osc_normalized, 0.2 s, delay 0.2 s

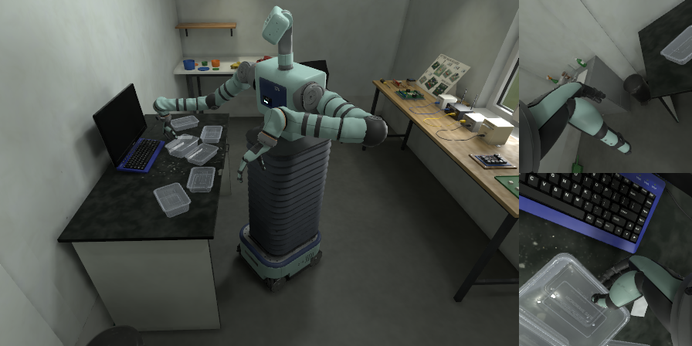R 383 -528 61, -32 67 -67, 29 -61 -74, 22, tips 12 22 104, 18 57 106, 3 56 105. L 419 300 303, 0 0 -100, -100 0 0, 81, tips 13 10 103, 18 -89 104, 3 -90 105. Base. Camera 890 975 881, -49 -66 -57, -80 60 0

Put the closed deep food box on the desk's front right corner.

[-0.001, 0.002, -0.003, 0.000, 0.000, 0.000, 0.45, 0.000, 0.000, 0.000, 0.000, 0.000, 0.000, 0.000, 0.000, 0.000, 0.000, 0.000, 0.000, 0.000, 0.000, 0.000, -1.00, 0.000, 0.000, 0.000, 0.000, 0.000, 0.000, 0.000, 0.000, 0.000, 0.000, 0.000, 0.000]
